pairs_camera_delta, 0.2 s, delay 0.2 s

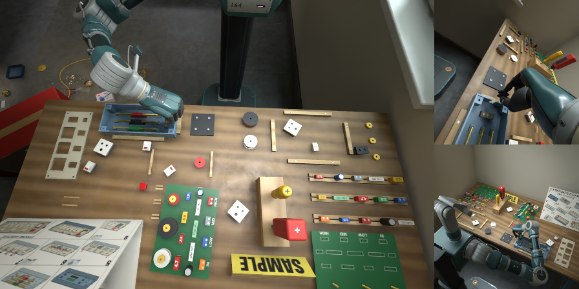R -137 -98 649, 4 36 93, 98 15 -10, 1, tips 15 35 124, 16 58 125, 6 45 63, -10 43 56, -22 42 51. Base. Camera 667, 1 -33 -95

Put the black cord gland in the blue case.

position x=-12 y=+2 z=+15 rotation rx=+0.2 ry=+0.0 rz=+0.1 grip=-1 thumb thumb_x=+3 thumb_y=+21 thumb_z=-8 index index_x=+3 index_y=-21 index_z=-9 middle middle_x=+0 middle_y=+0 middle_z=+1 ring ring_x=+0 ring_y=+0 ring_z=+0 little little_x=+1 little_y=-1 little_z=+1 | base forward=+0 left=+0 turn_left=+0.0
